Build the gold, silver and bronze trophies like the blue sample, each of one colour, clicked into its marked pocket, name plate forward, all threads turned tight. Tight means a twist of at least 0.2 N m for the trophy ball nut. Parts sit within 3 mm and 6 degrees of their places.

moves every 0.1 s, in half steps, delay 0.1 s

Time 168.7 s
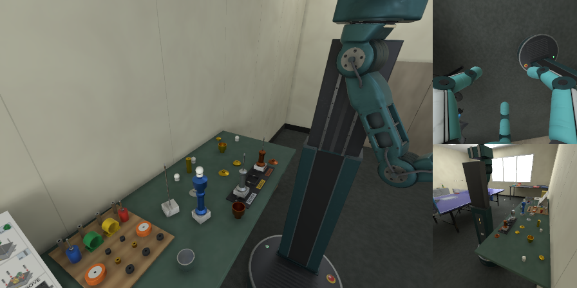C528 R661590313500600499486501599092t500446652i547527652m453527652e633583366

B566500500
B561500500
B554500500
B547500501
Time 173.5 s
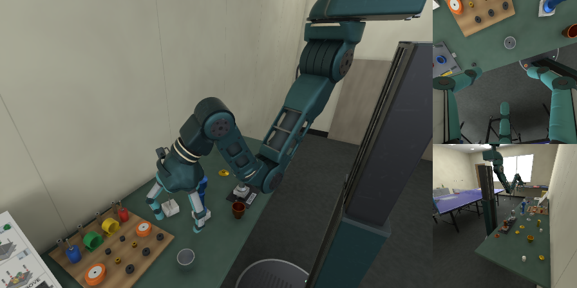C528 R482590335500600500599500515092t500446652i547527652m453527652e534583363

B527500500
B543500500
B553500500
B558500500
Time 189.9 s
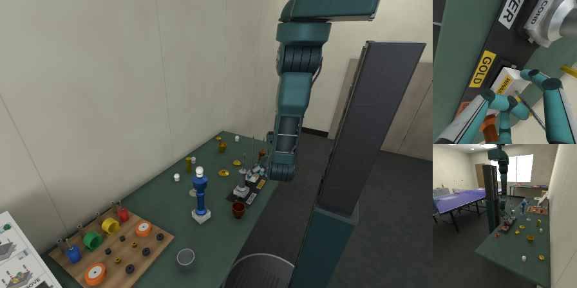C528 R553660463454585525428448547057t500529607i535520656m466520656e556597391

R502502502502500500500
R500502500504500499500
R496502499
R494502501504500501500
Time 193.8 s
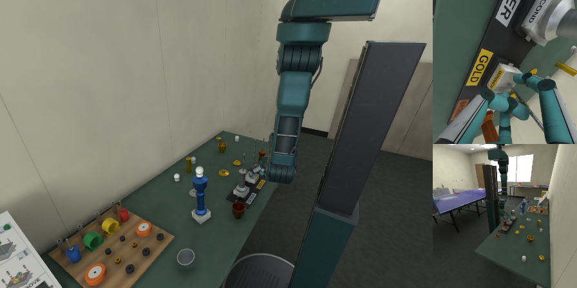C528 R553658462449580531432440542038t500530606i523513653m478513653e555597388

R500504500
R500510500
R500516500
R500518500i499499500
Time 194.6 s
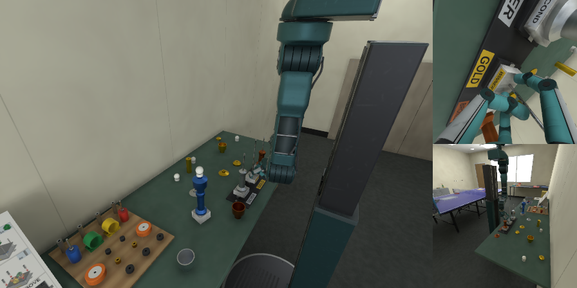C528 R553660463448579533432439540038t500530607i524514652m478512652e555597388

Ri492495502m497502504
hold
hold
hold
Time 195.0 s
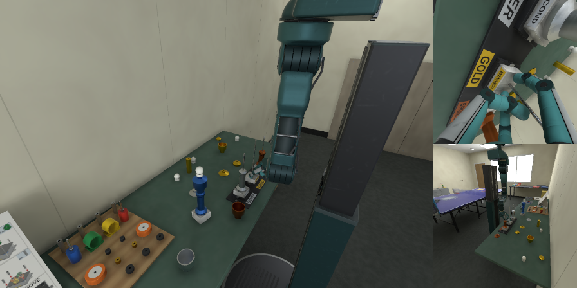C528 R553659462447578532433438540037t500530606i523513654m479512653e555597388

R498532502
R498536502
hold
hold
R496520501m498501498
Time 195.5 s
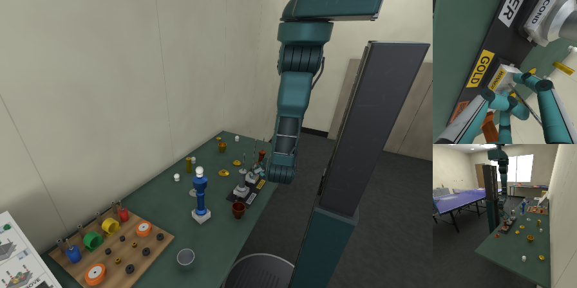C528 R553659462446578533433437540037t500529607i523513654m479512654e554597389

R498506500m498501497
R505496497m497502497
R514490490i495497499m499500500
R529488480i497498498m500500501
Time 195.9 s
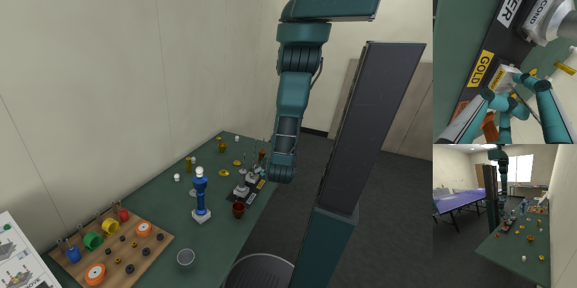C528 R554659462448579531433439542037t500530606i521512656m477513651e554597388

R541490472m502499501
R552492466
R558494464
R551496469
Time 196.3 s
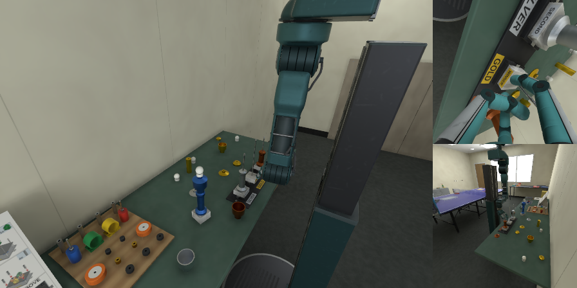C528 R562657457449580532432440542034t500530606i518510654m478513652e551596386

R538496478
R520498487
hold
hold
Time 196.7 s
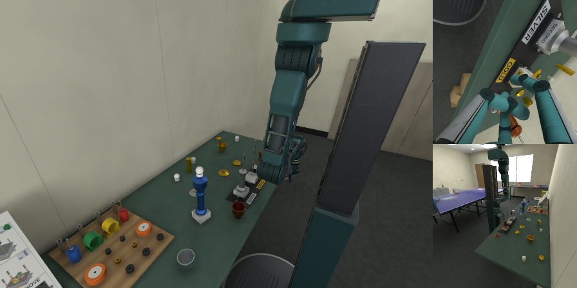C528 R570656452449580532432440542034t500530606i518510654m478513652e548596388

hold
hold
R500480510503494496500t500487522i498499499m506496501
R503456521507488491500t500453544i503501499m501499501
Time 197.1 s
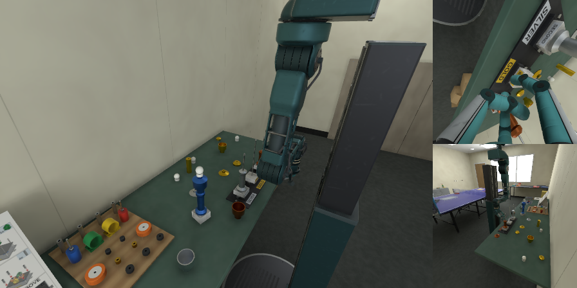C528 R570656452449580531431441542033t500529607i518510654m478512652e548596388

R503430535513484484500t500452538i508504499m496503500
R501414543513480480500t500454522i513507500m489506500
R503402547516476478500t500468506i515509500m485508500
R503400549516474478500t500477503i514508500m486508500
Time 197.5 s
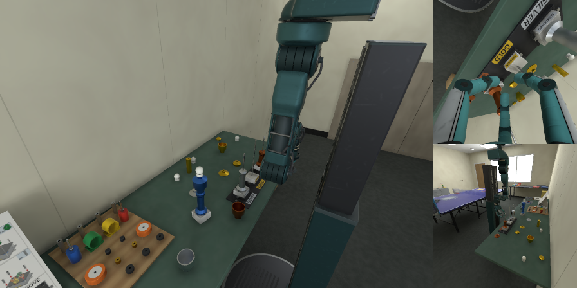C528 R571640459456584532420447527040t500475651i526515653m474515653e551597388

R500400553518476478500
R495402556518476476500t500494501
R492410564516476476500t500498500
R486420575514474474500
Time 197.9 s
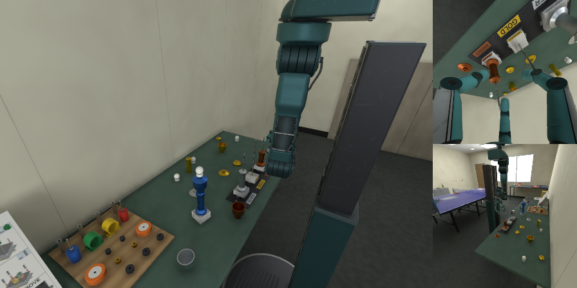C528 R571619471465587535408460506069t500457653i537522653m463522653e556598397

R480436588512476476500
R471452595508478475500
R460476591501482478500
R447498579495484481500
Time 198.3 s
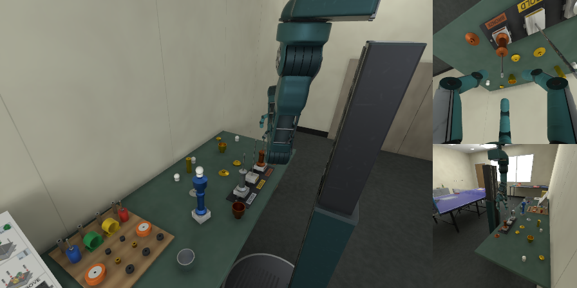C528 R566607489475590536403478488070t500457653i538522653m462522653e560597416

R436532559489486482500
R429560542484488483500
R430580524484488483500
R433588512484490483500
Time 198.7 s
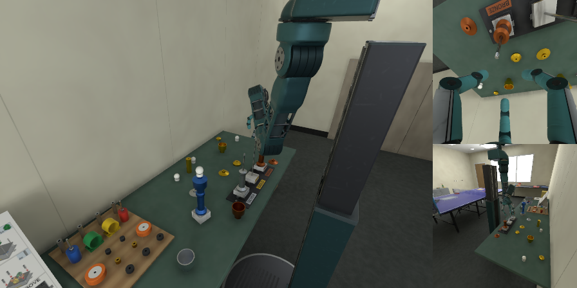C528 R553615500484595525403489480070t500457653i538522653m462522653e554594427

R435594504484490485500
R437596502484490485500
R444598506482488487500
R454600509481486489500
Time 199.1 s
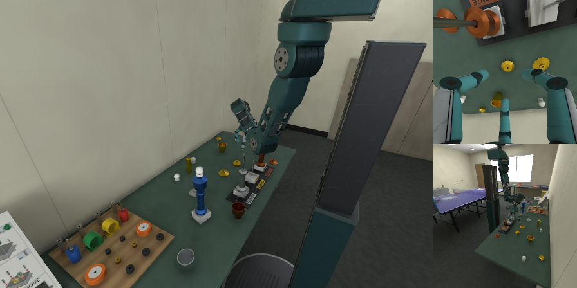C528 R540635501494599512404498473070t500457653i538522653m462522653e549593428

R466596511483486491500
R476586510487486494500
R487566506492490497500
R496546499
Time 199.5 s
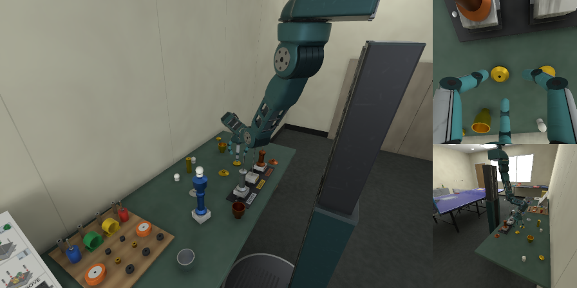C528 R533654503500600500407500464070t500457653i538522653m462522653e543589436

R500526498500500500500
R500512498
hold
hold
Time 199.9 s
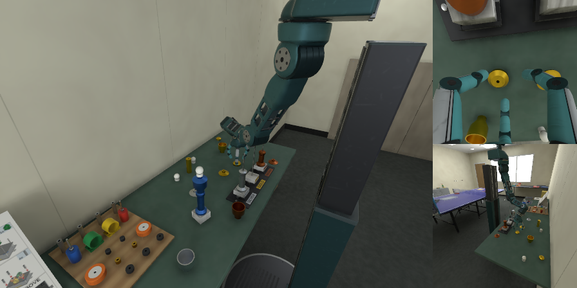C528 R533659503500600500407500463070t500457653i538522653m462522653e542588437

hold
R502512500
R502526500
R500534498
R500534500
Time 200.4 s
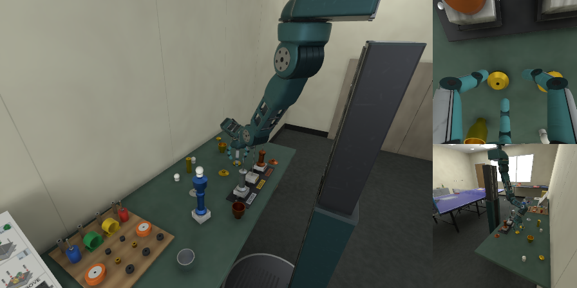C528 R533662503500600500407500463070t500457653i538522653m462522653e542588438

R500530500
R500522500
R500512498
R500504500
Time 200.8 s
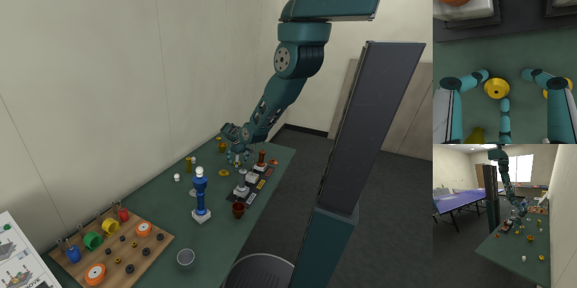C528 R533668503500600500407500463070t500457653i538522653m462522652e541587440

hold
hold
Rt500506500i495497500m505497500
Rt500511500i490494500m510494500
Rt500503499i496498499m504498499
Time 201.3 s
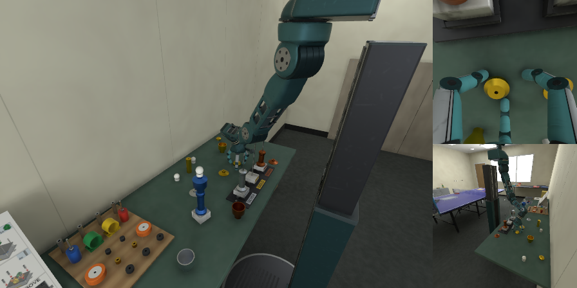C528 R533668503500600500407500463069t500458653i538522652m463521652e541586440

Rt500507498i490494498m509495498
Rt500511497i487492496m513492496
hold
Rt500510498i492495498
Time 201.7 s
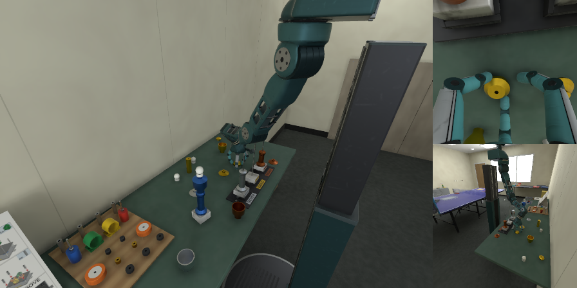C528 R533668503500600500407500463050t500465652i527515651m470517651e541586440

R500502498498500500500
R500494500
R500480502
R502458510498500498500
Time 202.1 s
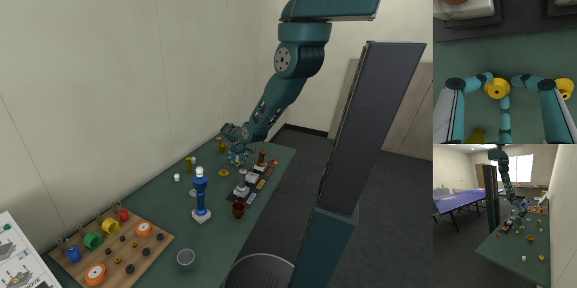C528 R533668503500600500407500463043t500466652i519511649m470517652e541586440

R509440520494498497500
R517426531492498497500
R524418538492498497500
R535414538494498499500
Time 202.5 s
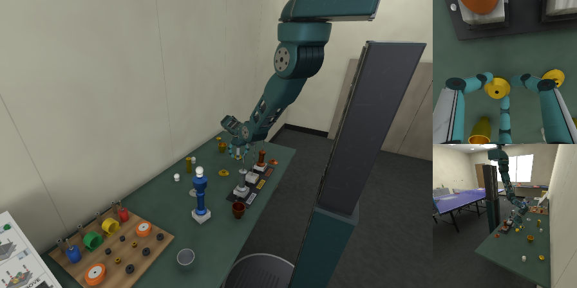C528 R535657507502600497407500462043t500466652i519511648m470517652e541585442

R545414533496498501500
R555418523
R563422514499500504500
R570426507501500506500
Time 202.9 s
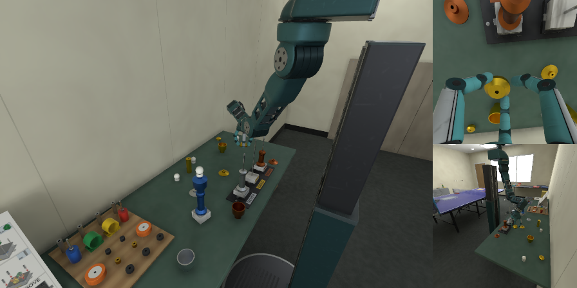C528 R544639514502600493408499461043t500466652i519511648m470517652e545583447

R572428503501500508500
R571430501503500509500
R567434500503502507500
R557446499503502505500
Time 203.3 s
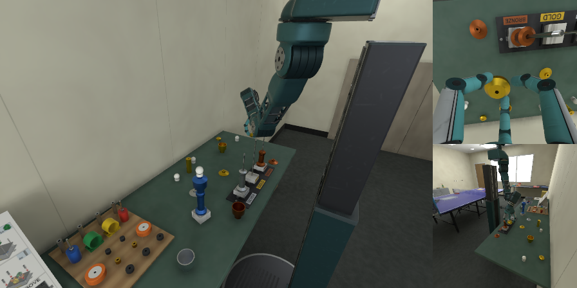C528 R558623515496600495408494461043t500466652i519511648m470517652e552584448

R541460498503500505500
R525476498
hold
R502498500
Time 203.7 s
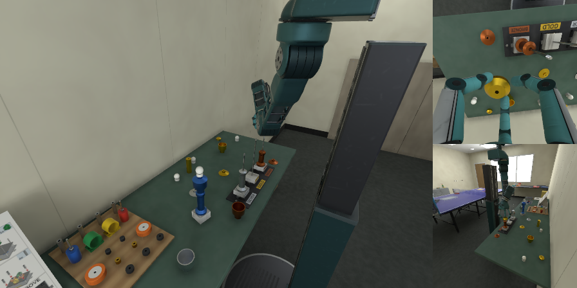C528 R568615514492600497408492462043t500466652i519511648m470517652e557583449

hold
hold
R500494500
R500482500e500482500
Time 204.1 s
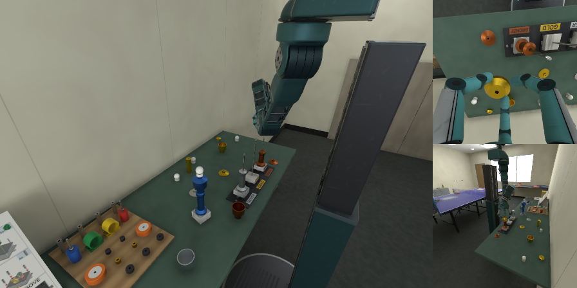C528 R568614514493600497408492462043t500466652i519511648m470517652e557583449

R500466500e500464500
R500460500e500456498
R498466498e500464498
R498480498e500480498
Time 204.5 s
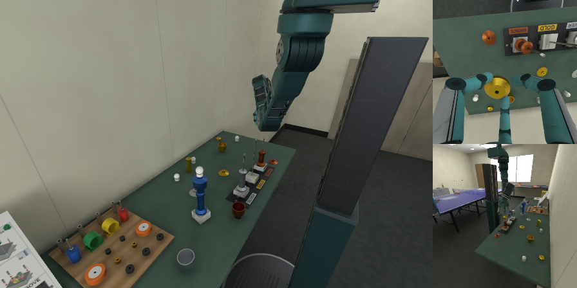C528 R568608515493600497408492462043t500466652i519511648m470517652e557577450

R500494500
hold
hold
hold
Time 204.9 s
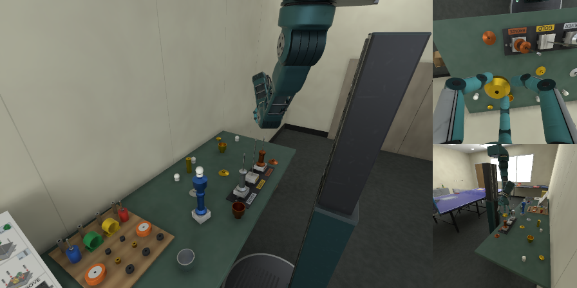C528 R568606514493600497408492462043t500466652i519511648m470517652e557574449

hold
B493500500
B480500500
B465500500
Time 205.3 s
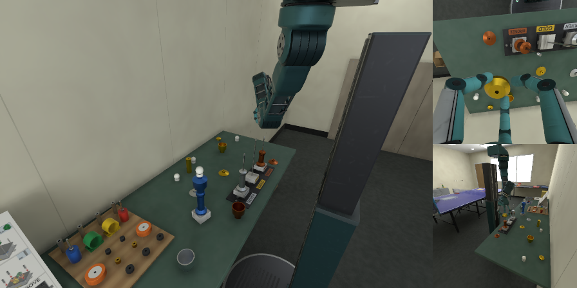C528 R569606514493600497408492462043t500466652i519511648m470517652e558574449

B459500501
B463500501
B478500500
B493500503
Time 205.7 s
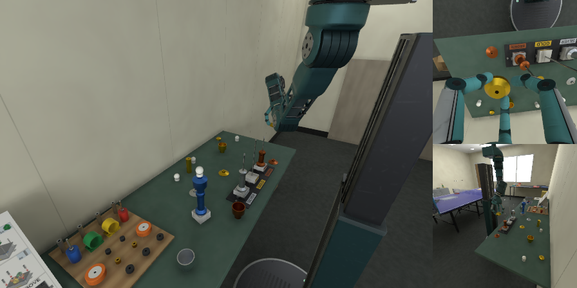C528 R584605505492600497408492462043t500466652i519511648m470517652e570574441

B501500512
B502500524
B501500537
R505496493 B500500548
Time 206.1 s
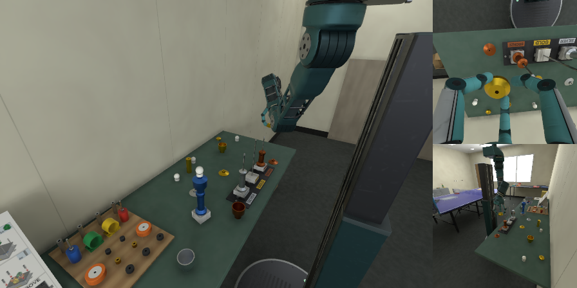C528 R576606506493600496410492457043t500466652i519511648m470517652e570574440

B499500557
B499500565
B500500572
B501500577
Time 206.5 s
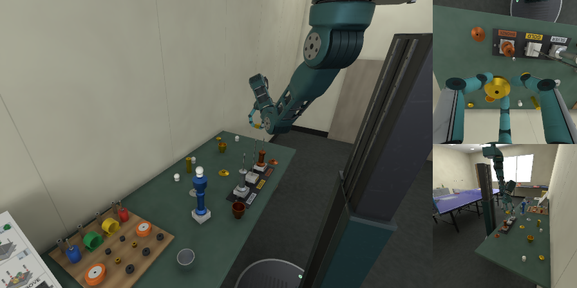C528 R557605500493600496419492443043t500466652i519511648m470517652e561574436

B501500580
R500498498 B500500581
B499500581
B499500578
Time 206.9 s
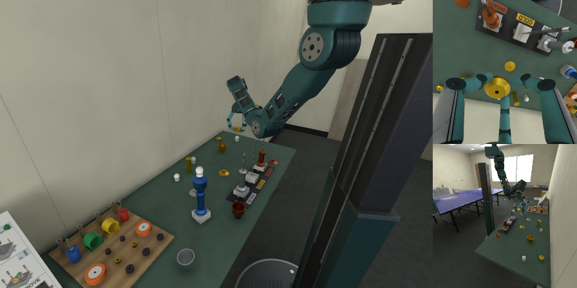C528 R529606490495600494434492425043t500466652i519511648m470517652e549574428

B500500573
B501500566
B500500558
B500500549
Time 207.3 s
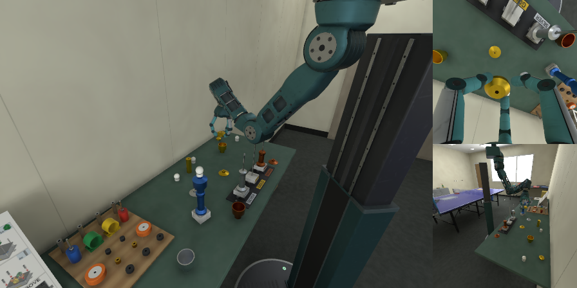C528 R508606475496600493451492413043t500466652i519511648m470517652e540574418

B500500539
R504498501 B500500527
B500500514
R501500504
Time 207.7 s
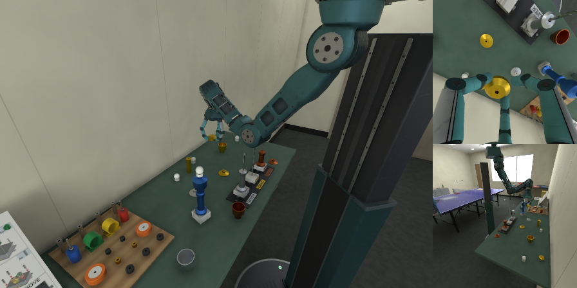C528 R499606466497600493460492409043t500466652i519511648m470517652e536574412

hold
hold
hold
hold
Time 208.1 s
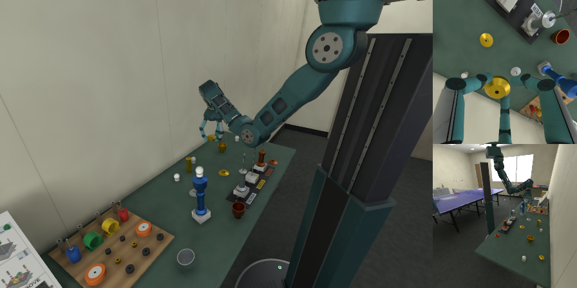C528 R499606466497600493460492409043t500466652i519511648m470517652e536574412

R519494497
R541490496502498500500t500510497m512494496
R563486496502494498500
R580482492502494498500
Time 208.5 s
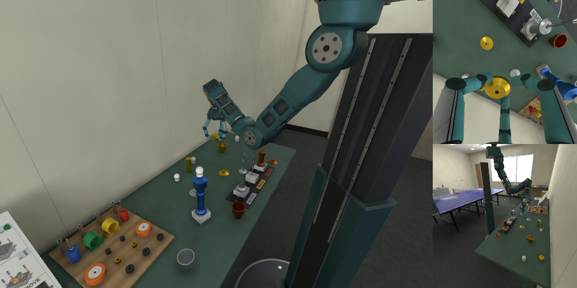C528 R504604466497600494461493408043t500466652i519511648m470517652e538576411

R591480490502494498500
R597478489504494499500m513494496
R597478489504492499500m513494496
R595480490505492497500m513494496
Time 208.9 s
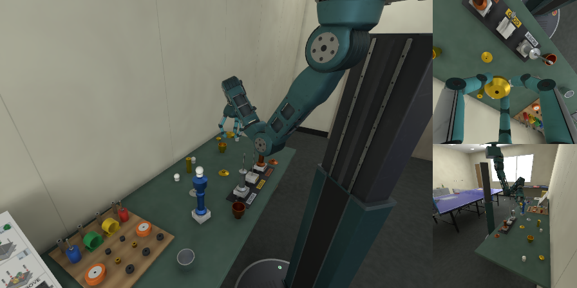C528 R523600464498600496465495406043t500466652i519511648m470517652e548581407

R591482490505492497500m513494496
R582484490505494497500m513494496
R566492492502494498500m513494496
R548498493502494498500m513494496
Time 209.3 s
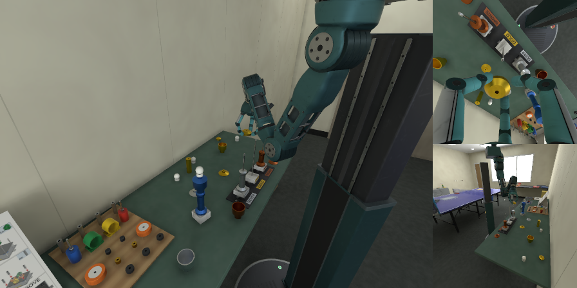C528 R542596462499600499470499405043t500466652i519511648m470517652e557584403

R525508496m513494496
R509516497m513494496
R500514500m513494496
Rm513494496
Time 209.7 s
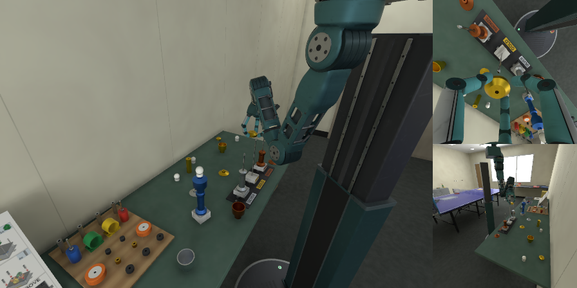C528 R547598461500600500473500404043t500466652i519511648m470517652e561586400

R500502500m513494496
Rm513494496
Rm513494496
Rm513494496
Rm513494496
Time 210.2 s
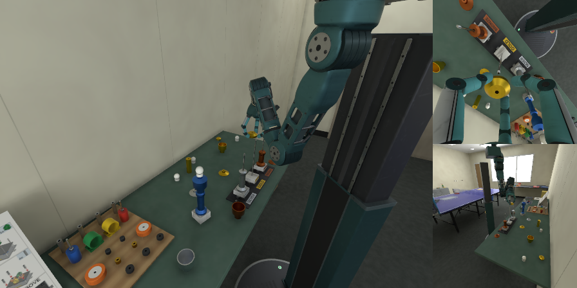C528 R547599461500600500473500404043t500466652i519511648m470517652e561586399

Rm513494496
R502500500m513494496
R516506504m513494496
R529512507m513494496
R528516504m513494496
R518516503m513495496
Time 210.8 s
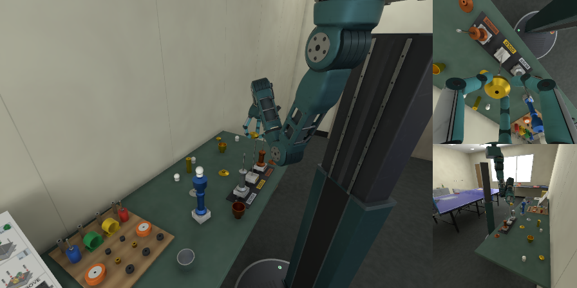C528 R549600462500600500472500404043t500466652i519511648m470517652e562586399

R508518501m513495496
R502518500m513495496
Rm513495496
Rm513495496
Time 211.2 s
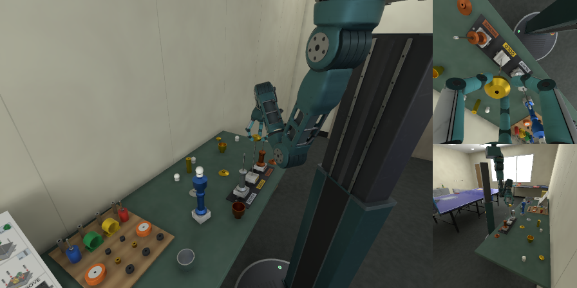C528 R552604462500600500472500404043t500466652i519511648m470517652e564587396

R500500500m513495496
Rm513495496
R500504500t500509497i501501500m512495497
R500518500t500508498i502501501m511496498
R500534498t500507498i503502501m510496498
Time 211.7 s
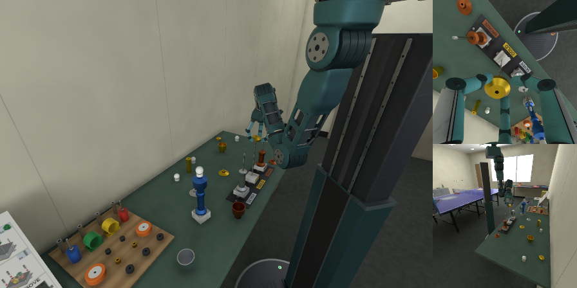C528 R552605462500600500473500404044t500466652i519511649m470517652e564587396

R500540498507500507500m510497497
R502540498514500512500t500506498i502501501m509497497
R503544496519500519500i502501501m509497498
R503552496523500522500m509497498
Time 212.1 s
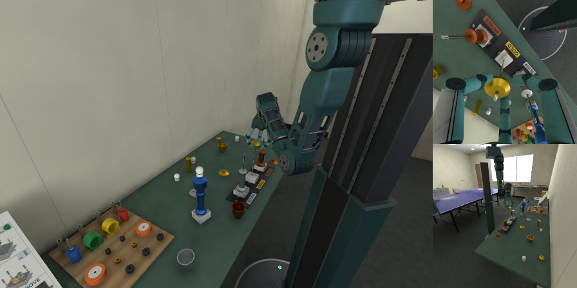C528 R552613462494600506473504404046t500466652i522512650m470517652e567589388

R503556496527500524500m508497498
R500554498525500524500t500506499m509497498
R500546498519500519500m508498498
R500542498514500512500m508498498
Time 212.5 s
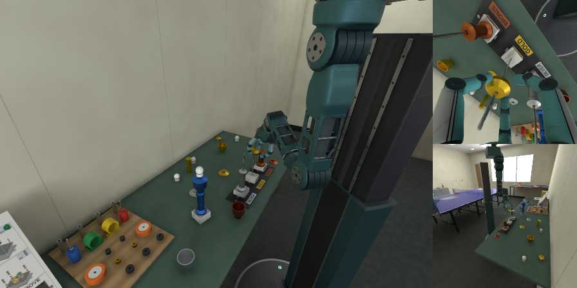C528 R552624462478595522471515406047t500466652i523513650m470517652e571589371

R500554500m508498498
R500570500504500503500m508498498
R500586502m508498498
R498598500m508498498
